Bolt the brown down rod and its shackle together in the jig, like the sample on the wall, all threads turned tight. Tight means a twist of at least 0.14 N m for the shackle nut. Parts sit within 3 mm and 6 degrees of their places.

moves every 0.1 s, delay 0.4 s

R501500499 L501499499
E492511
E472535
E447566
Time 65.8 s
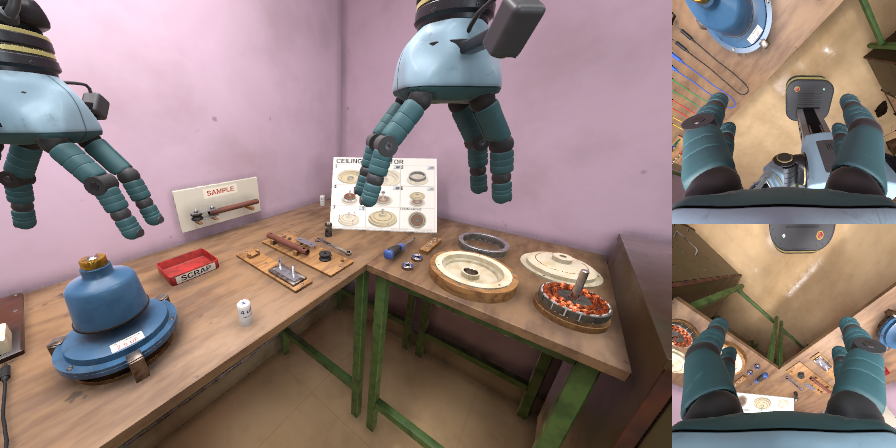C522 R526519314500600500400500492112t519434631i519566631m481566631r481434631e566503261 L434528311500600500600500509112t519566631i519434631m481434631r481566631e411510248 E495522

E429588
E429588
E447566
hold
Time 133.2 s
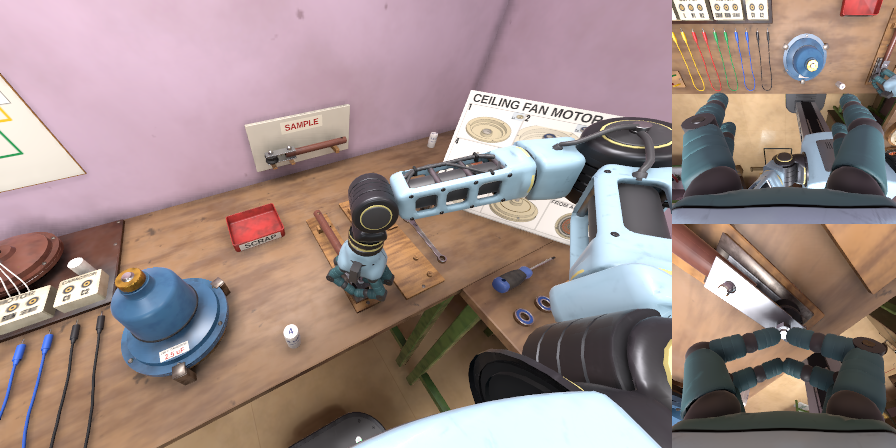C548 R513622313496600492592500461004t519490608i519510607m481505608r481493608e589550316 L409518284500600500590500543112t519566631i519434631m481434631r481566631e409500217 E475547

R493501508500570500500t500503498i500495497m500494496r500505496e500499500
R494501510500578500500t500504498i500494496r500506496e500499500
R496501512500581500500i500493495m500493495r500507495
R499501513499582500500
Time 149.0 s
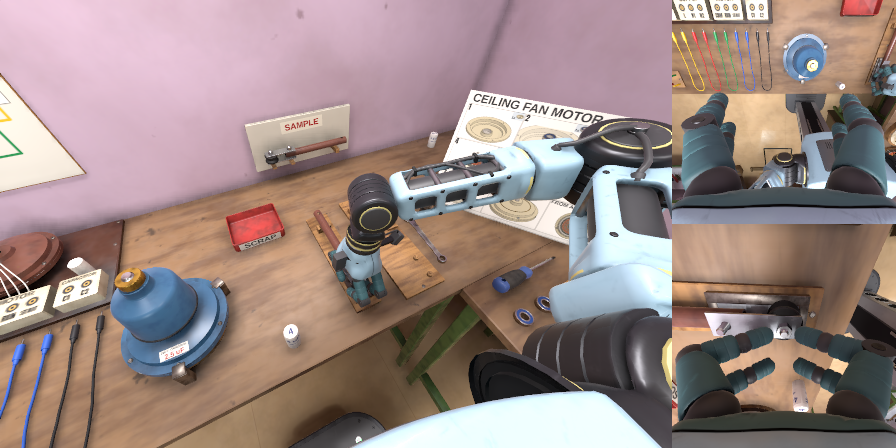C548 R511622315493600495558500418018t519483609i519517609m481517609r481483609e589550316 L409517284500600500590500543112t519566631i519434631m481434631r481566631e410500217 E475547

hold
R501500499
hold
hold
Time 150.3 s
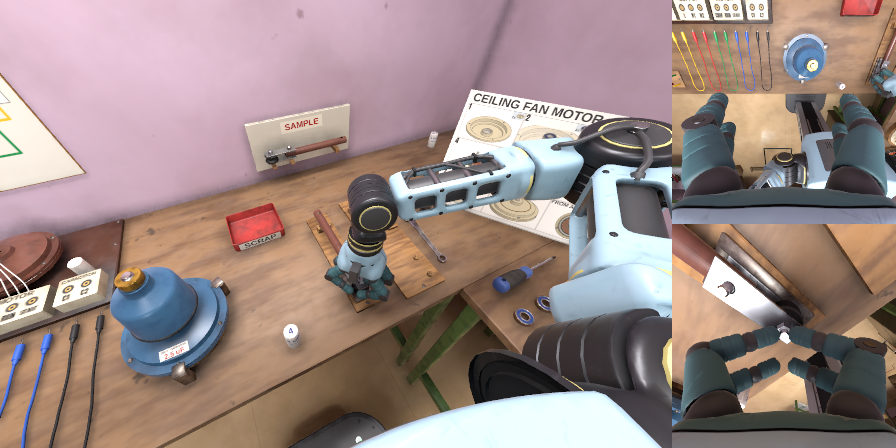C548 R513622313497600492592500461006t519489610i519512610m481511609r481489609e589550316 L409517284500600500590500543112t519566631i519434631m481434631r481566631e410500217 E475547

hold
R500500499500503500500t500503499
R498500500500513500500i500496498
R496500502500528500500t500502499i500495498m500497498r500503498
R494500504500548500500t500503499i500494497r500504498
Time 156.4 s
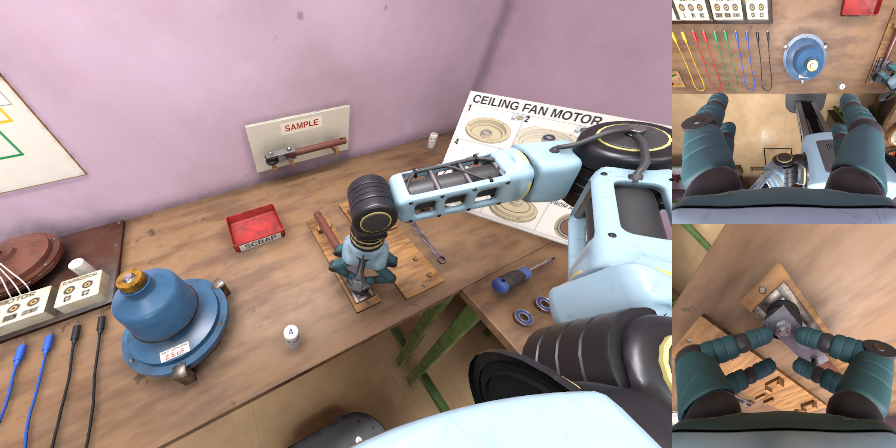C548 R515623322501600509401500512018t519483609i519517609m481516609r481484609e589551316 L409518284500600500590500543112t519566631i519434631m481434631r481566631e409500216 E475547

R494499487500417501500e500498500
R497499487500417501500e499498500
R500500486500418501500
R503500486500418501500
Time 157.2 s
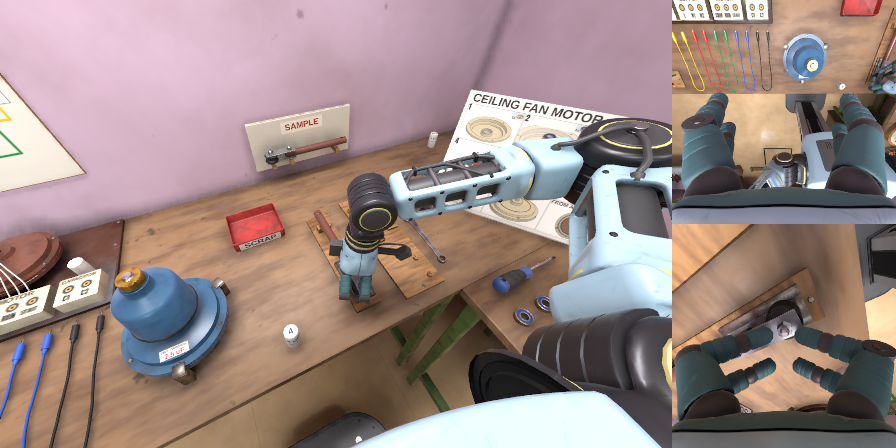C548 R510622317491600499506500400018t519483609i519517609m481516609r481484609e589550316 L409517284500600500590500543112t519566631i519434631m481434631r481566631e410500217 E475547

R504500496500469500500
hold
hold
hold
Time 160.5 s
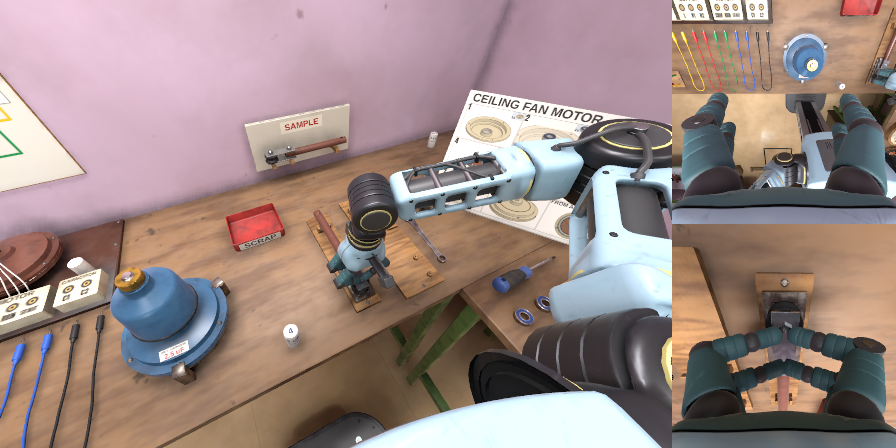C548 R513622322497600508407500464003t519491609i519511608m481505607r481494607e589550316 L409517284500600500590500543112t519566631i519434631m481434631r481566631e410500217 E475547

R510501491500581499500e498501501
R508501490500580499500t500510492i500485488m500489491r500511491
R505501488500580499500
R503501488500579499500t500511491i500484487m500488489r500512490
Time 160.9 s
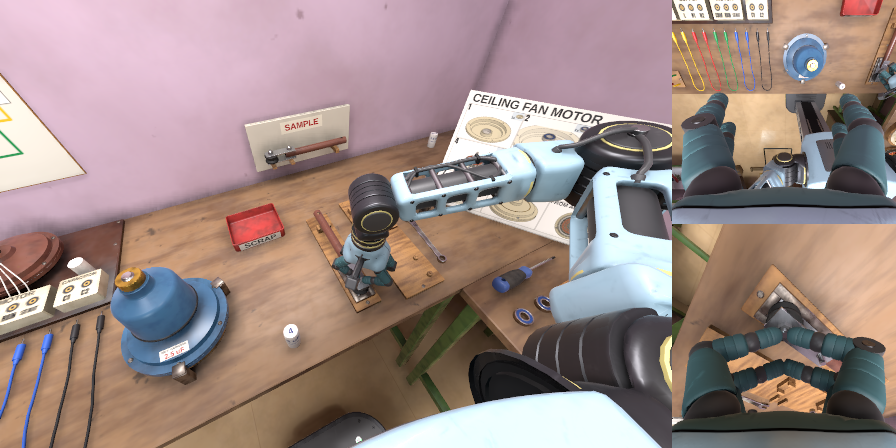C548 R517622321504600507417500556003t519491609i519510609m481505607r481495607e590550316 L409517284500600500590500543112t519566631i519434631m481434631r481566631e410500217 E475547

R501501488500573499500e498500501
R499501489500566499500e498500501
R498501491500558499500i500483486m500487489r500513489
R497501492500550499500
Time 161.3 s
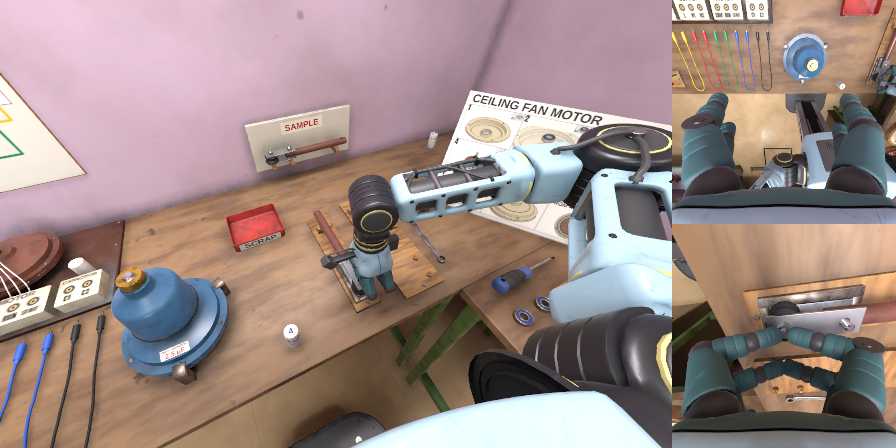C548 R519623318508600501487500599003t519491609i519510608m481505607r481495607e590552316 L409518284500600500590500543112t519566631i519434631m481434631r481566631e409500217 E475547

R497501494500543500500
R497501495500536500500
R498501496500530500500
R498501497499523500500
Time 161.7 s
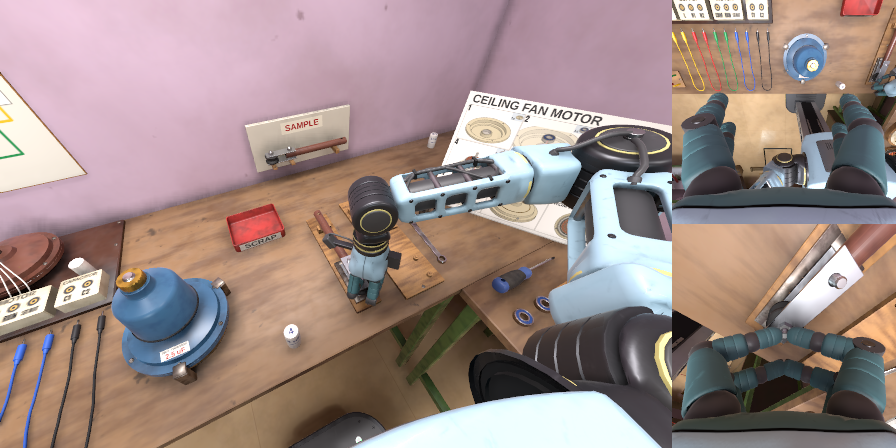C548 R519623315508600496550500587003t519491609i519510609m481505607r481495607e590552316 L409518284500600500590500543112t519566631i519434631m481434631r481566631e410500217 E475547

R499501498499515500500
hold
hold
hold
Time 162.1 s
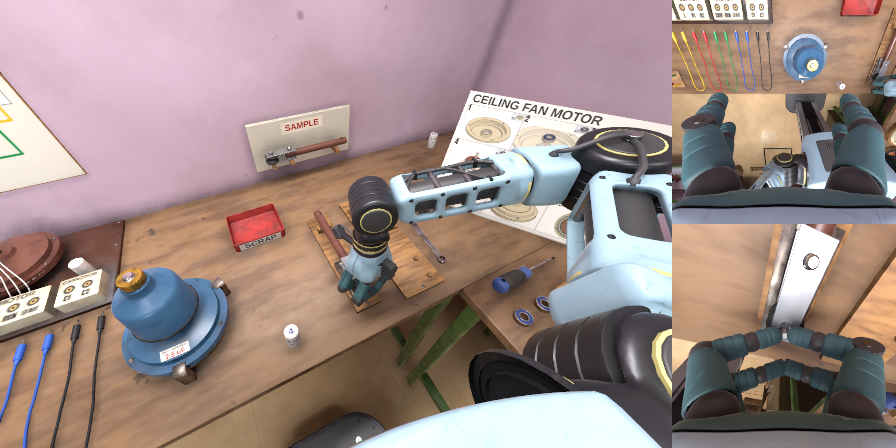C548 R518623314506600494575500567003t519491609i519510609m481505607r481495607e590553316 L409518284500600500590500543112t519566631i519434631m481434631r481566631e410500217 E475547

hold
R501500499500500500500
hold
hold
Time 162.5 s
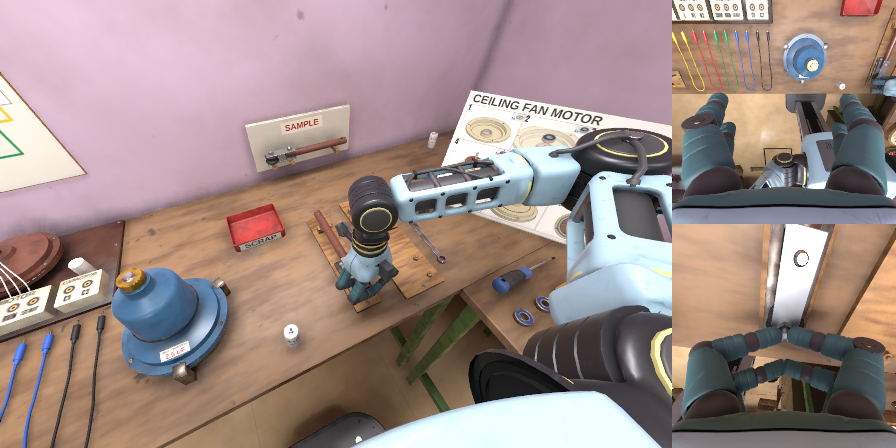C548 R517623313505600493580500560003t519491609i519510609m481505607r481495607e590553316 L409518284500600500590500543112t519566631i519434631m481434631r481566631e410500217 E475547

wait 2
R501500499500500500500
Rm500488489r500512489
Rm500489489r500511489
hold
Rt500507495i500489492m500494494r500505494
Rt500501499i500498499m500502499r500498499
Rt500498500i500502500m500506500r500495500
Rt500496500i500504500m500508501r500493501
R500500499t500492500i500509500m500512501r500488501
Rt500491500m500510502r500490502
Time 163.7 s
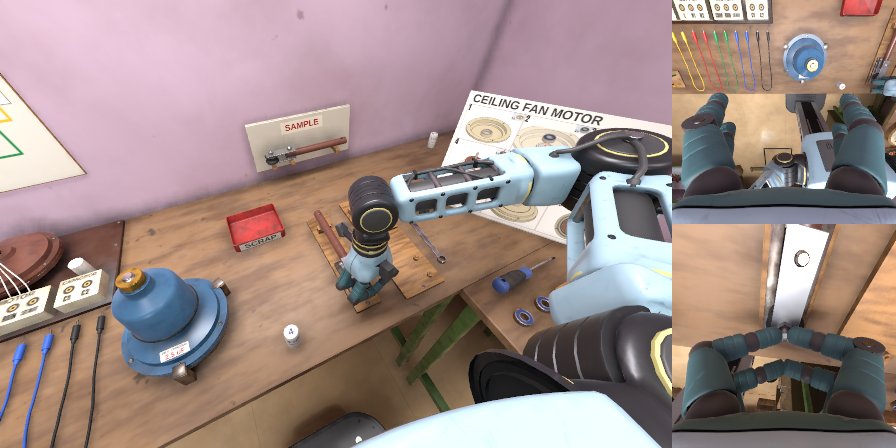C548 R518623313505600493580500560003t519491609i519510609m481505606r481494606e590553316 L410518284500600500590500543112t519566631i519434631m481434631r481566631e410500217 E475547

Rt500495500i500503500
Rt500499500
Rm500501501r500499501
Rm500500501r500500501
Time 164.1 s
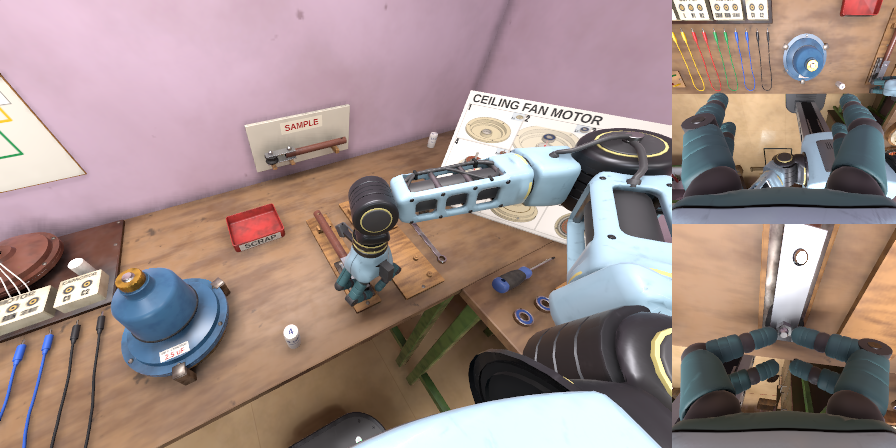C548 R518623313505600493580500560015t519485609i519516609m481515607r481485607e590553316 L409518284500600500590500543112t519566631i519434631m481434631r481566631e409500217 E475547

hold
Rm500499500
Rr500501500
Rm500499500
Rm500499500r500501500
R501495500i500501500
R502484503500497500500
R504476513500491500500
R507476532500480500500
R510482551500469500500
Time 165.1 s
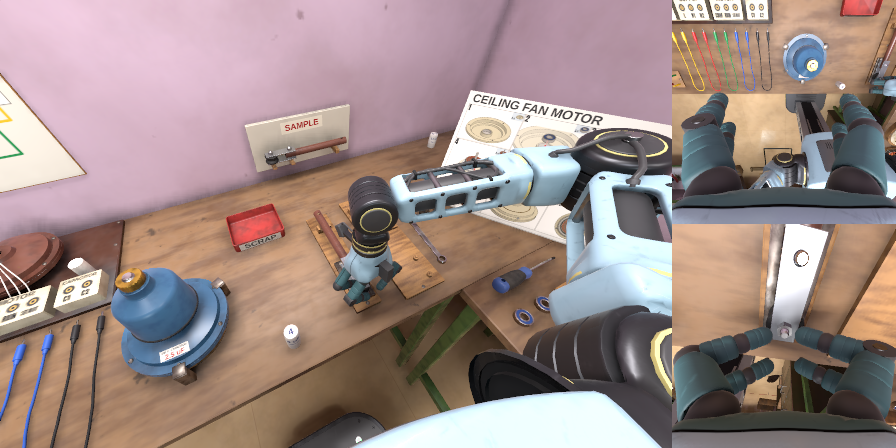C548 R517623313505600493580500560019t519482609i519517609m481518609r481482609e590553316 L409518284500600500590500543112t519566631i519434631m481434631r481566631e409500217 E475547

R513491566500459500500
R514498575501453500500
R514502580501448500500e489499507
R514504581501445500500e483498510
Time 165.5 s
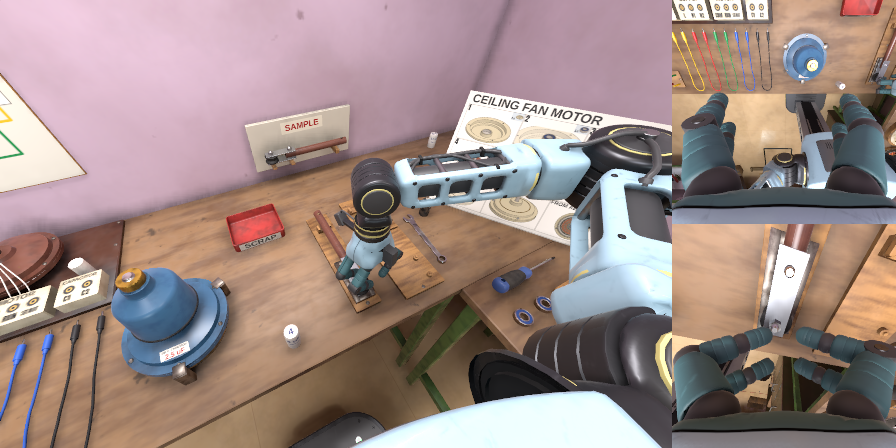C548 R519616319506600493572501569020t519482609i519518609m481518609r481482609e591551315 L409518284500600500590500543112t519566631i519434631m481434631r481566631e409500217 E475547

R512504582502443500500
R511505582502443500500
R509505583502443500500
R508507580502444500500
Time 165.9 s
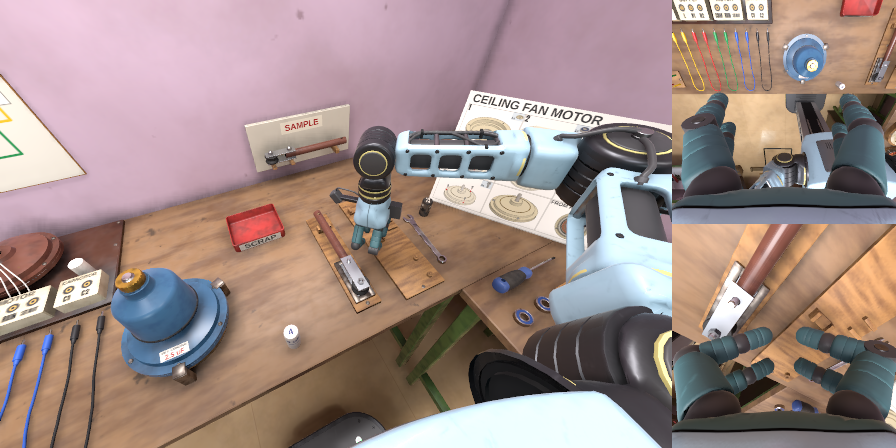C548 R522616342508600496531501595020t519482609i519518609m481518609r481482609e590551316 L410518284500600500590500543112t519566631i519434631m481434631r481566631e409500216 E475547

R506510573502446500500
R504513562502450501500e464510513
R502515548502455501500e468509510
R500514533502463500500
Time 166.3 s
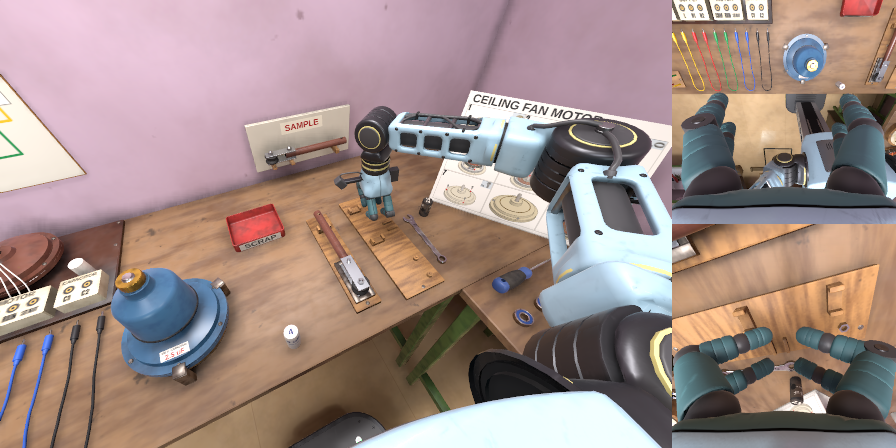C548 R525617367508600501472501596020t519482609i519518609m481518609r481482609e583552320 L410518284500600500590500543112t519566631i519434631m481434631r481566631e409500216 E475547

R499509519503475500500
hold
hold
hold
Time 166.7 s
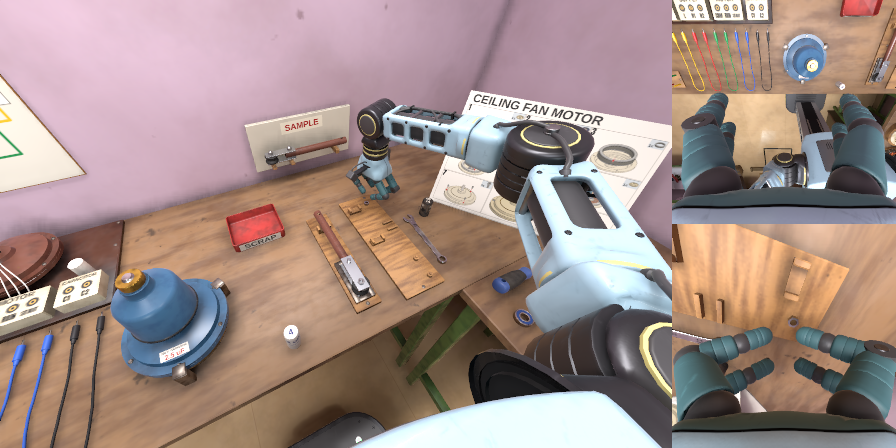C548 R527621386506600505427501569020t519482609i519518609m481518609r481482609e572554324 L410518283500600500590500543112t519566631i519434631m481434631r481566631e409500216 E475547

hold
R500500499500500500500
hold
R500499499
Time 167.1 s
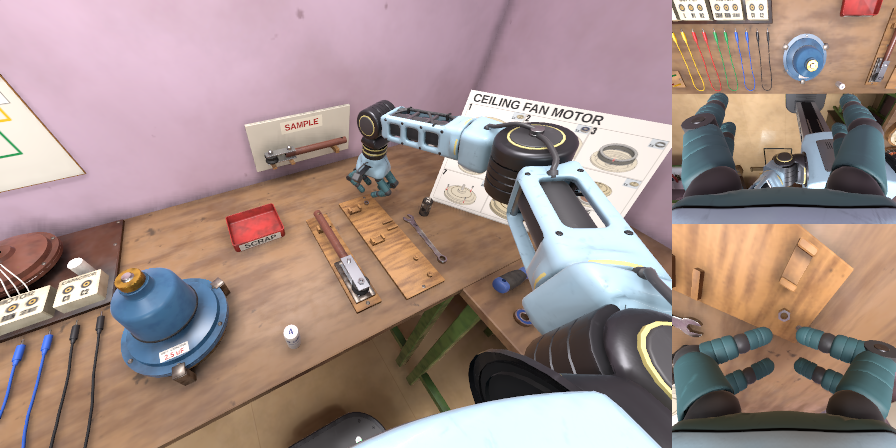C548 R526623390505600508417500556020t519482609i519518609m481518609r481482609e569555324 L410517283500600500590500543112t519566631i519434631m481434631r481566631e410500216 E475547

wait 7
R501499498
hold
hold
hold
R500508499500501500500
R500517499
R500522498500502500500
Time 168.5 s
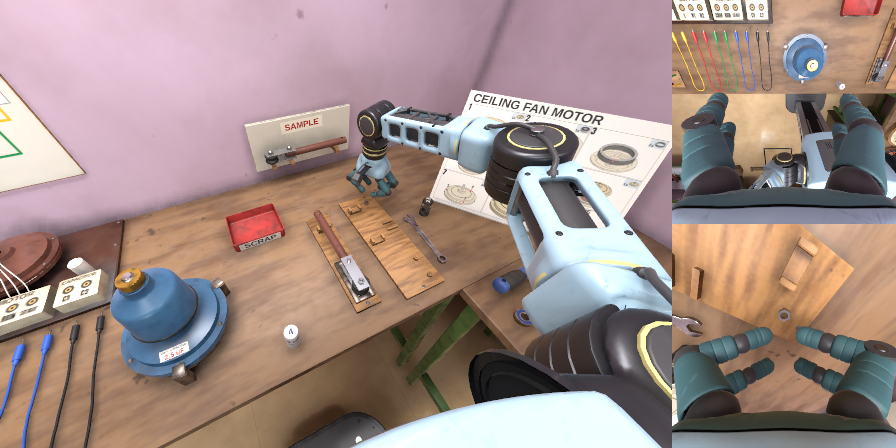C548 R526623390505600507417500556020t519482609i519518609m481518609r481482609e569555324 L410517283500600500590500543112t519566631i519434631m481434631r481566631e410500216 E475547

R500522499
R500515498
hold
hold
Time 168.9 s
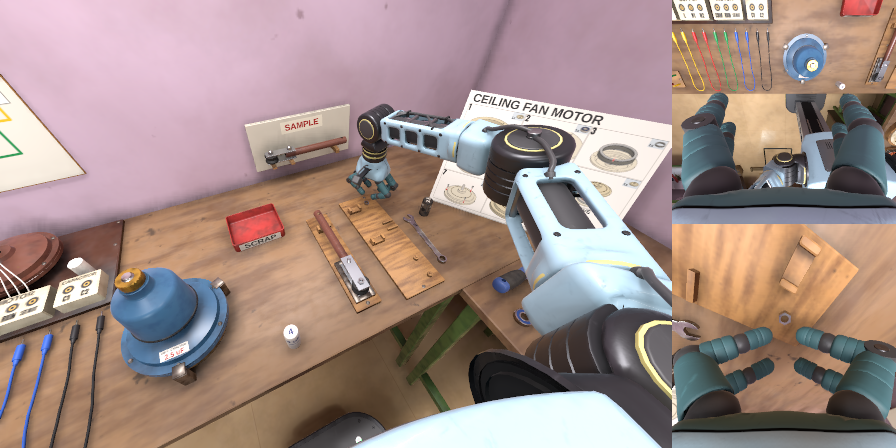C548 R526625390505600507418500557020t519482609i519518609m481518609r481482609e568556325 L410517283500600500590500543112t519566631i519434631m481434631r481566631e410500216 E475547

R500500499
hold
hold
Rt500505500i500495500m500495500r500505500
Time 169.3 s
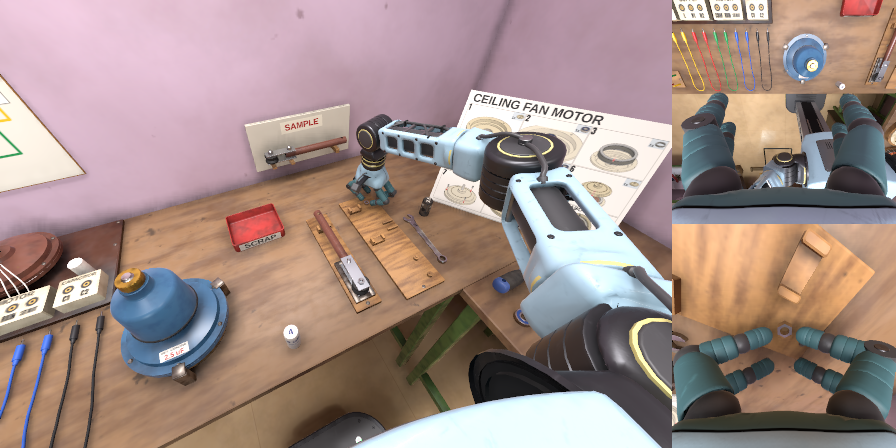C548 R526630390505600507418500558020t519482609i519518609m481518609r481482609e568559325 L410518283500600500590500543112t519566631i519434631m481434631r481566631e410500216 E475547

hold
Rt500505500m500495500r500505500
Rt500505500i500495500m500495500r500505500
Rt500505500m500495500r500505500
Rt500505500i500496500m500495500r500505500
Rt500499500i500501500m500495500r500505500
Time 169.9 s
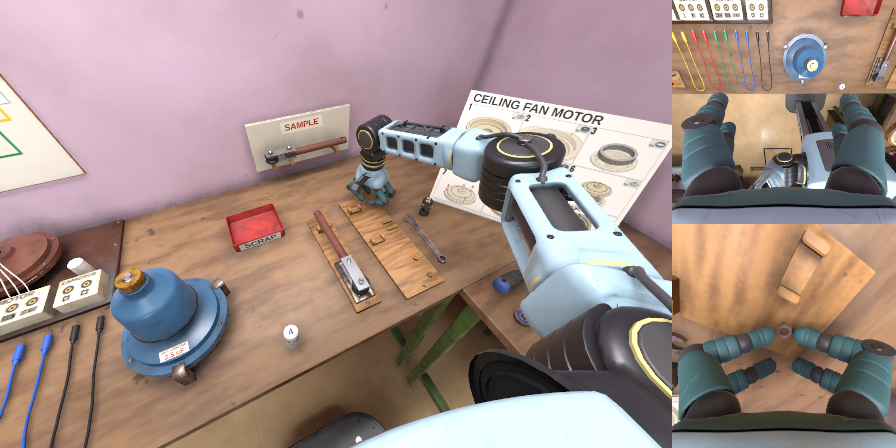C548 R526630390505600507418500557012t519487609i519514609m481514609r481486609e568559325 L410518283500600500590500543112t519566631i519434631m481434631r481566631e410500216 E475547

Rm500495500r500505500
Rt500501499i500499499m500499499r500501499
Rt500504498i500496498m500498497r500502497
Ri500495498
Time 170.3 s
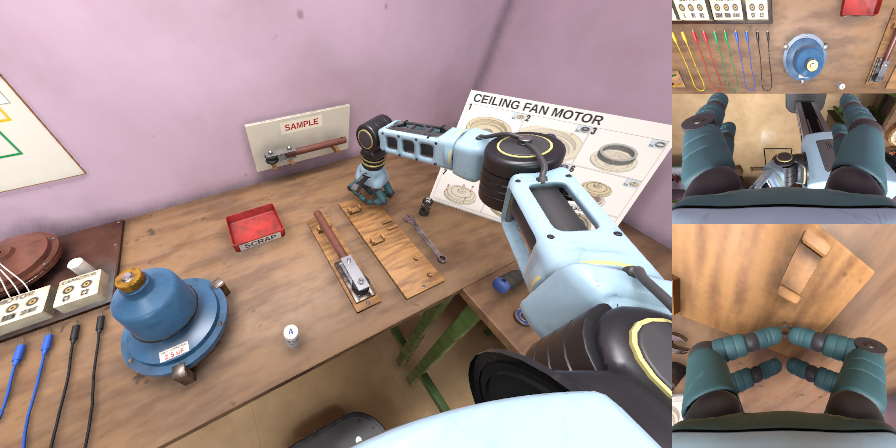C548 R526630390505600507418500557003t519491609i519511609m481509609r481491609e568559325 L410518283500600500590500543112t519566631i519434631m481434631r481566631e410500216 E475547

Rm500497498
Ri500495497m500497498r500503498
Rt500503498
hold
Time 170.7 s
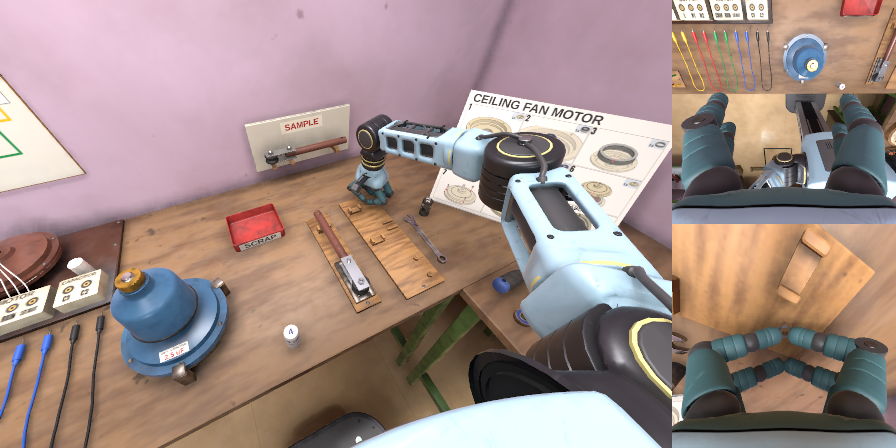C548 R526630390505600507418500557003t519491608i519511608m481507609r481493608e568559325 L410518284500600500590500543112t519566631i519434631m481434631r481566631e410500216 E475547

hold
R500495499t500503499i500496498m500498499r500501499
R500489499m500499499
R500481499500496499500t500502499
R499474499500490499500i500497499r500501500
R497468499500479500500
R494464497500470500500m500499500
R491464489500461500500i500497498e509483497
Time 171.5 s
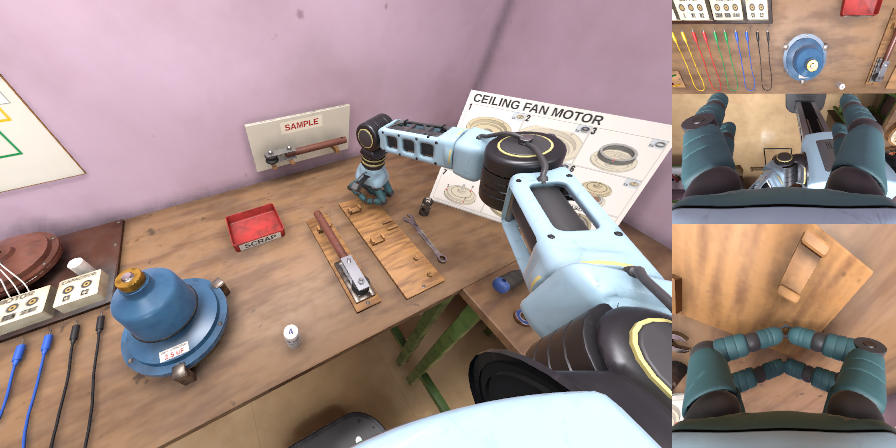C548 R526629390505600507418500557003t519492609i519511609m481506608r481493607e568558325 L410518284500600500590500543112t519566631i519434631m481434631r481566631e410500216 E475547

R487468479500455500500r500501500
R484476468499450500500t500501500m500500499
R482485460499447500500
R480491455499444500500r500500499
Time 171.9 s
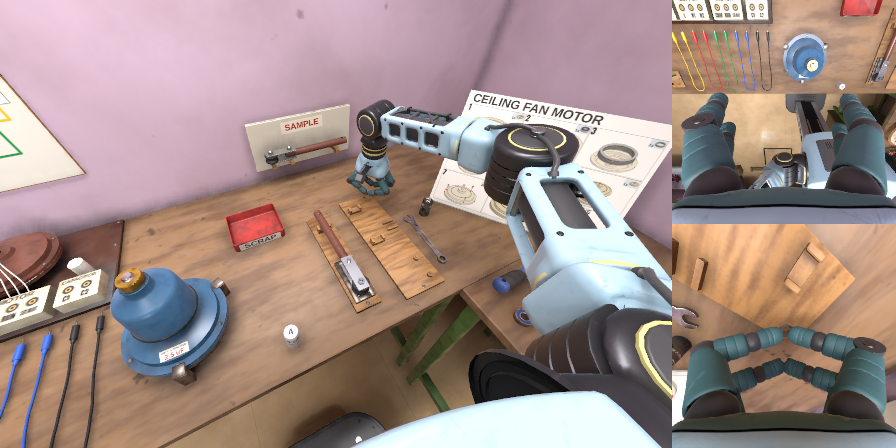C548 R525619389503600508408500538003t519492609i519511609m481507608r481493608e570554324 L410517283500600500590500543112t519566631i519434631m481434631r481566631e410500216 E475547

R479495452499442500500
R479497450499439500500t500502499m500499500e515498494
R480497448499438500500e514498494
R481497447499437500500e511497495
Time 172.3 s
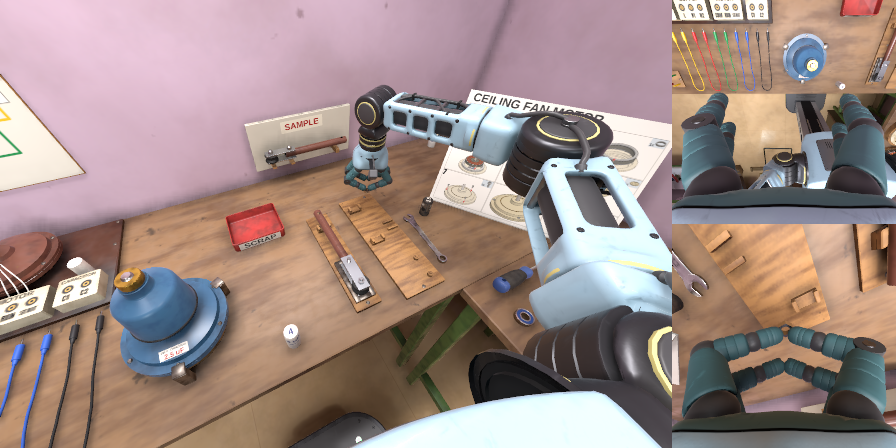C548 R520612380499600509401501486003t519492609i519511609m481507608r481493608e577551322 L410517283500600500590500543112t519566631i519434631m481434631r481566631e410500217 E475547

R482497445499437500500
R483498444499437500500
R485498444498437500500
R487498444498438500500
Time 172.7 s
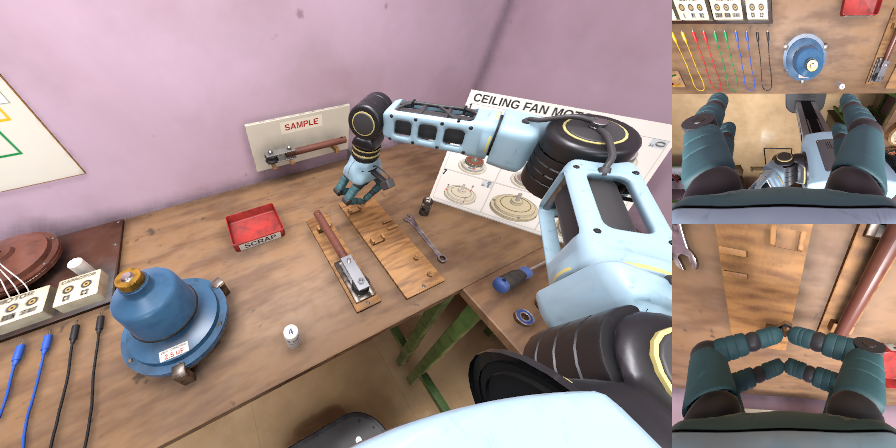C548 R514611366495600507429501429003t519492610i519511609m481507608r481493608e581551320 L410518284500600500590500543112t519566631i519434631m481434631r481566631e410500216 E475547

R489498445499439500500e502500499
R491498448499442500500e499497500
R493499453499444500500
R495501459499448500500
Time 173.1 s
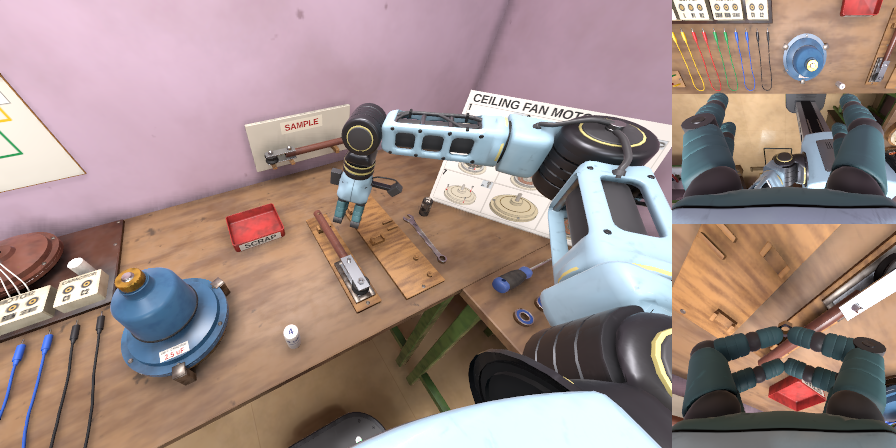C548 R509611351493600503480501402003t519492610i519511609m481507608r481493608e583551319 L410518284500600500590500543112t519566631i519434631m481434631r481566631e410500216 E475547

R497503466499451500500
R500506476499455500500
R502508484500460500500
R503506491500472500500
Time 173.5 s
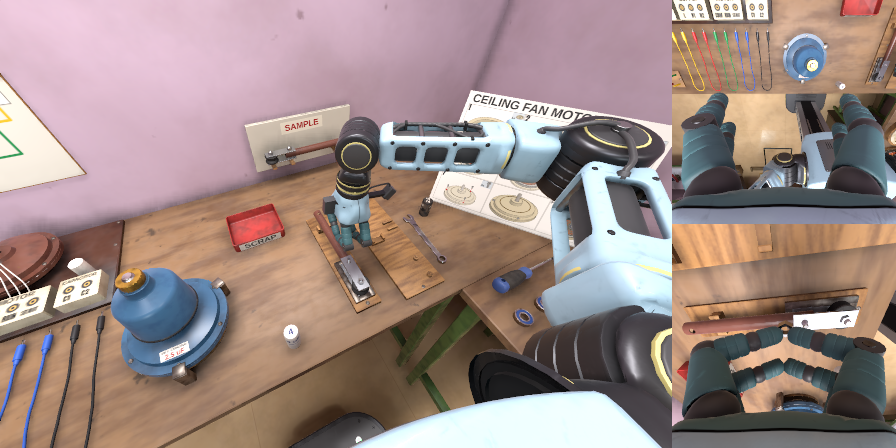C548 R506610333494600497549500413003t519492610i519511609m481507608r481493608e584551319 L410518284500600500590500543112t519566631i519434631m481434631r481566631e409500217 E475547

hold
hold
hold
R500500499
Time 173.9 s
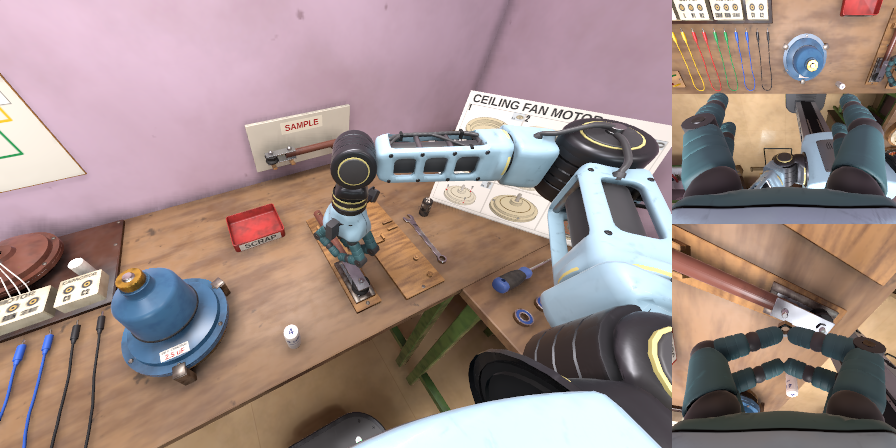C548 R506612326496600494583500445003t519492610i519511609m481507608r481493608e584552319 L410518284500600500590500543112t519566631i519434631m481434631r481566631e409500217 E475547

hold
hold
hold
hold
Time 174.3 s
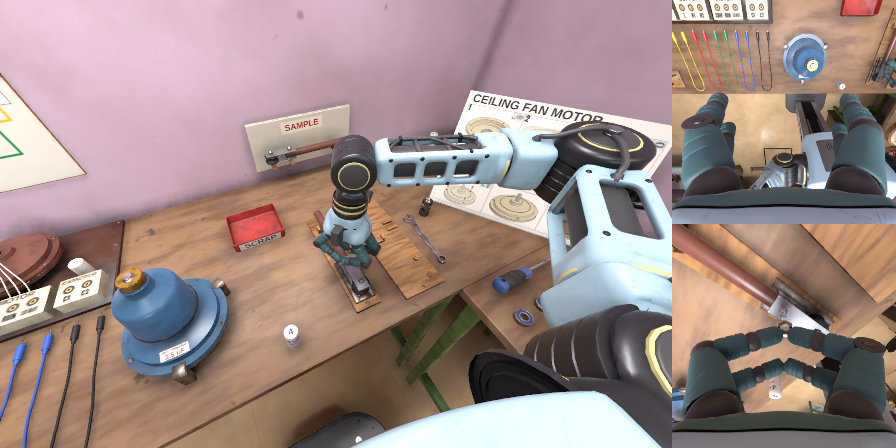C548 R506613325497600494588500452003t519492610i519511609m481507608r481493608e584552319 L410518284500600500590500543112t519566631i519434631m481434631r481566631e409500216 E475547

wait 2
R500505499
R500511500t500502498i500498499
R500515500
R499515500499500501500
hold
R500506499
R500502499500500500500
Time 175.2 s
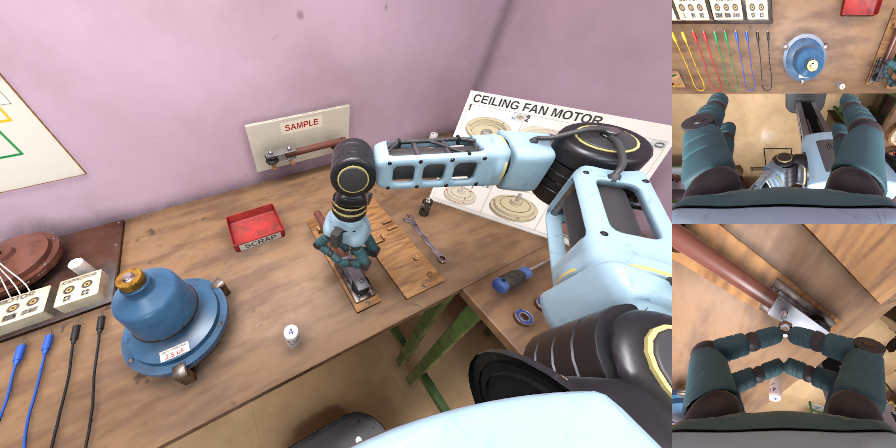C548 R506615325497600494588500452003t519492609i519511609m481507608r481493608e584553319 L410518284500600500590500543112t519566631i519434631m481434631r481566631e409500217 E475547

hold
hold
hold
hold
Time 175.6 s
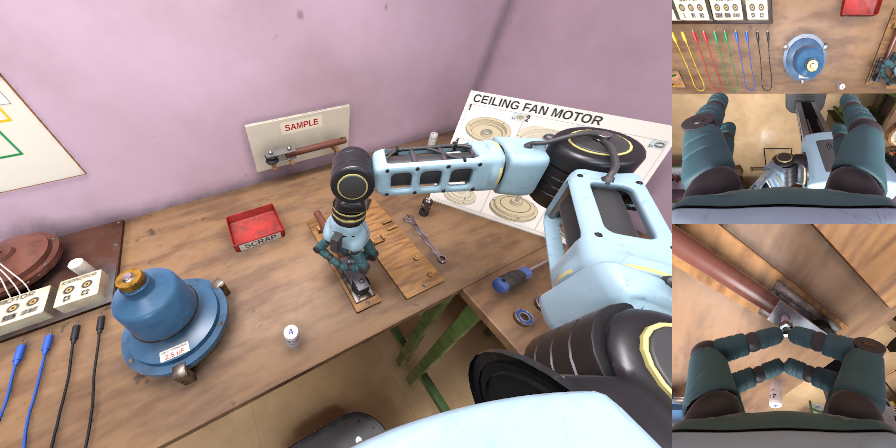C548 R506618325496600493588500452003t519492609i519511609m481507608r481493608e583554319 L410518284500600500590500543112t519566631i519434631m481434631r481566631e409500216 E475547

R501500500
R500502500
R500504500
R500506499e497499501
R501507499
R501507499
hold
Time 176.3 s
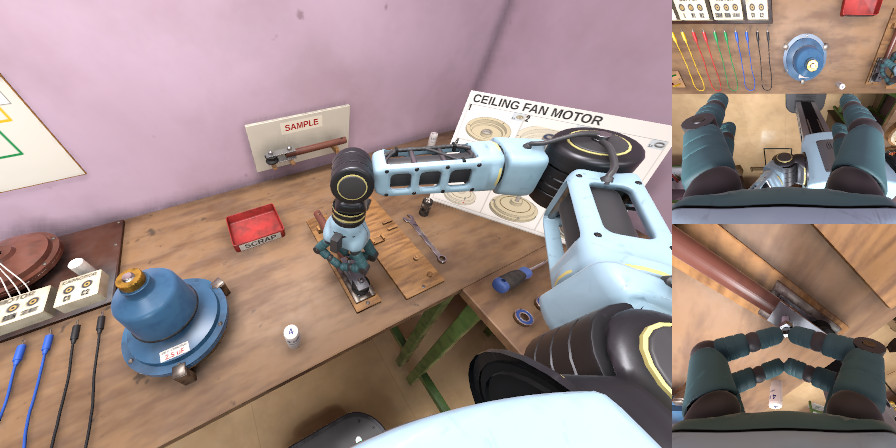C548 R506619326496600493588500452003t519492609i519511609m481507608r481493608e583555320 L410518284500600500590500543112t519566631i519434631m481434631r481566631e409500216 E475547

hold
hold
R499501500500511500500i500496497m500498499r500502499
R497501502500524500500t500505497i500491494m500494496r500506496
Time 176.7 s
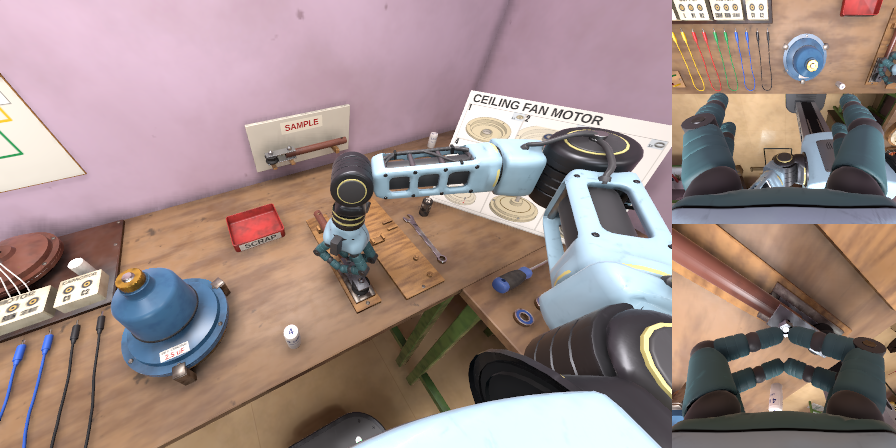C548 R506621326497600493588500452003t519492609i519511609m481507608r481493608e583555320 L410518284500600500590500543112t519566631i519434631m481434631r481566631e410500216 E475547

R495500505500545500500t500508494i500487489m500489491r500511491
R494500508500562500500t500510492i500485487m500488489r500512490e500499500
R495500511500574500500i500484487e501498500
R497500512501580500500e501499500
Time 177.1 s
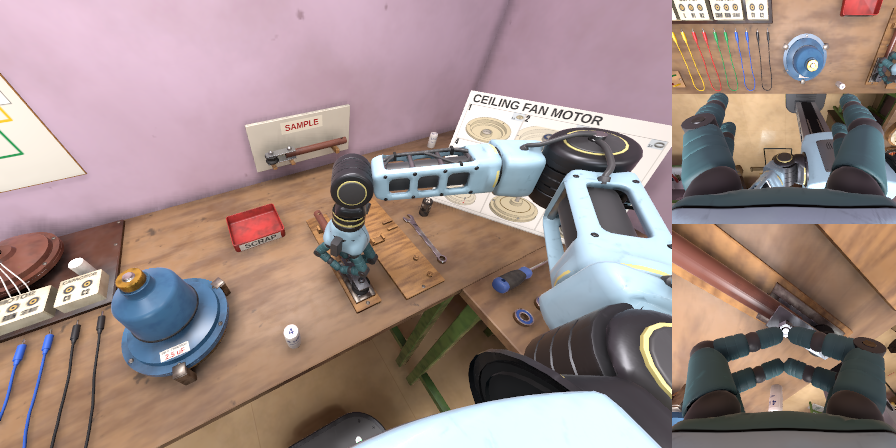C548 R506621326497600493587500451003t519492609i519511609m481507608r481493608e583555320 L410518284500600500590500543112t519566631i519434631m481434631r481566631e410500217 E475547

R500501513501582500500m500489491e500500500
R503501512501583500500e500501500
R506501512500583500500e502500499
R509501510500583500500e502499499
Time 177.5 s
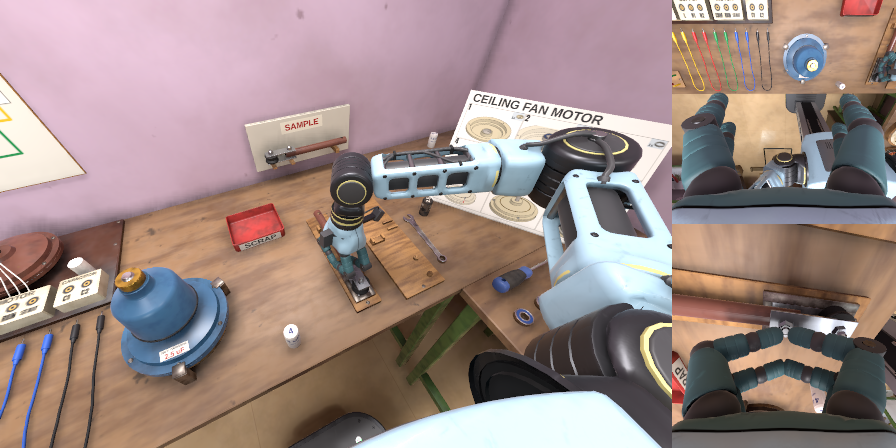C548 R504621328493600497538500408003t519492609i519511609m481505607r481495606e583554320 L409517284500600500590500543112t519566631i519434631m481434631r481566631e410500217 E475547

R511500508500583500500
R513500506500583500500
R514500503501583500500
R514501500501583500500e502499499
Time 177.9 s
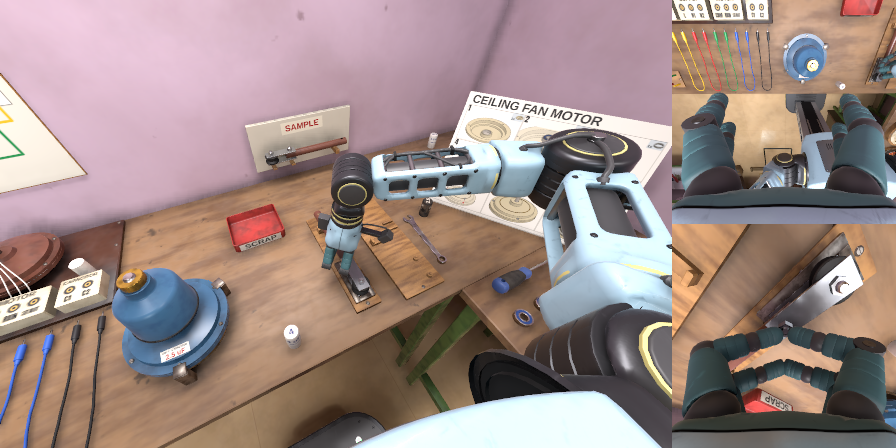C548 R505621333493600504453500412003t519492609i519511609m481505607r481495606e583555320 L409518284500600500590500543112t519566631i519434631m481434631r481566631e410500217 E475547

R514501497501583500500
R513501494500583500500
R512501491500583499500
R510501489500583499500
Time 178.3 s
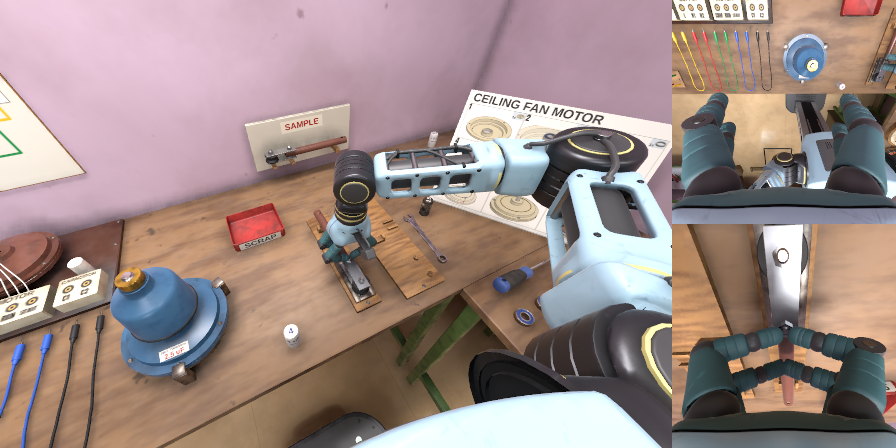C548 R508621335498600507405500470003t519492609i519511609m481505607r481495606e584554319 L410517284500600500590500543112t519566631i519434631m481434631r481566631e410500217 E475547

R507501487500583499500e499501501
R505501486500583500500e500500500
R502501486500583500500
R499501486500583500500
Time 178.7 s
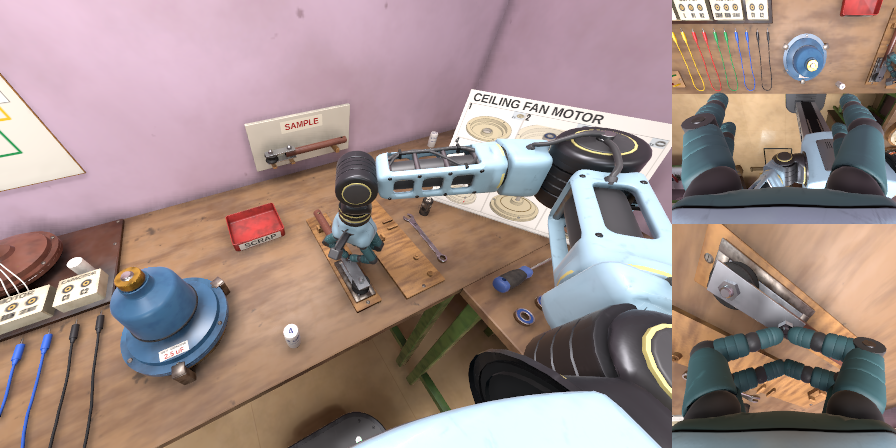C548 R512621333505600506423500563003t519492609i519511609m481505607r481495606e584555319 L410517284500600500590500543112t519566631i519434631m481434631r481566631e410500217 E475547

R496501487499583499500
R493501488499581499500e498502501
R493501491499569499500e496501502
R493501493500554500500e497499501
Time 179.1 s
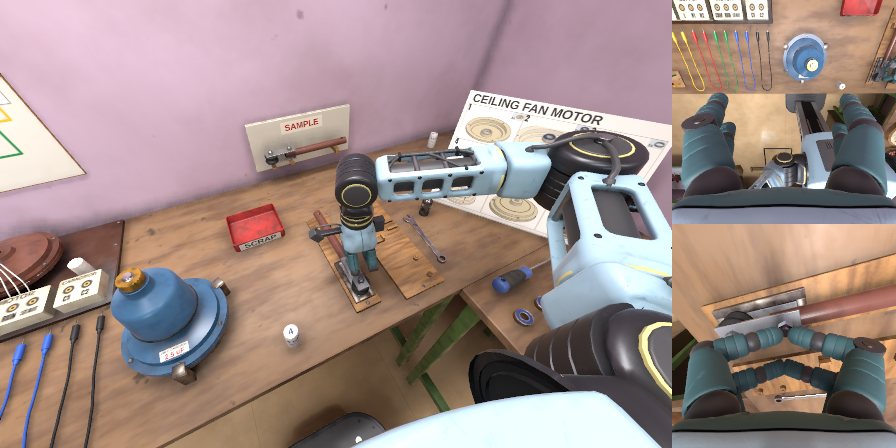C548 R513621330507600501489499599003t519492609i519511609m481505607r481495606e585555319 L410518284500600500590500543112t519566631i519434631m481434631r481566631e409500217 E475547

R496501496500535500500
hold
hold
R500500499
